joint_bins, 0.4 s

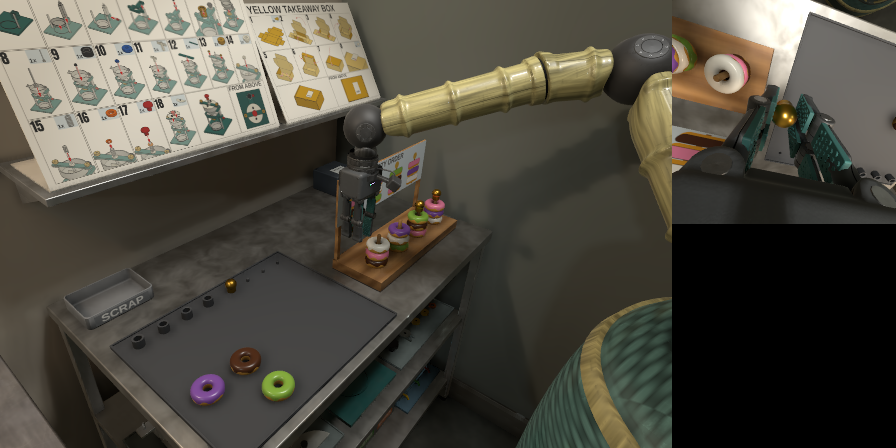R joints 131 25 55 101 -55 -71 36, 718 -38 173, 0 1 -100, -37 93 1, 23. Torso joints 456. Base. Camera 30 417 647, 75 -44 -49, -48 -87 4

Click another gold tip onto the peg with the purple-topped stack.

127 149 119 119 121 120 102 0 129 128 128 128
